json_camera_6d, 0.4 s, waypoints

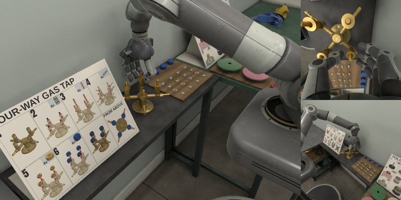R -39 -97 1135, 0 79 61, -71 -43 56, 39, tips 0 -32 176, 30 29 178, 0 30 178, -30 29 178. Base. Camera 727, 0 -79 -61
{"arm": {"position": [-0.039, -0.097, 1.135], "rotation": [-0.709, 0.429, -0.559, -0.705, -0.432, 0.562], "gripper": 0.039, "thumb": [0.000, -0.032, 0.176], "index": [0.030, 0.029, 0.178], "middle": [0.000, 0.030, 0.178], "ring": [-0.030, 0.029, 0.178]}, "base": [0.000, 0.000, 0.000]}

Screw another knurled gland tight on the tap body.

{"arm": {"position": [-0.040, -0.097, 1.134], "rotation": [-0.315, 0.577, -0.754, -0.949, -0.191, 0.251], "gripper": 0.039, "thumb": [0.000, -0.033, 0.176], "index": [0.030, 0.029, 0.177], "middle": [0.000, 0.030, 0.178], "ring": [-0.030, 0.030, 0.178]}, "base": [0.000, 0.000, 0.000]}
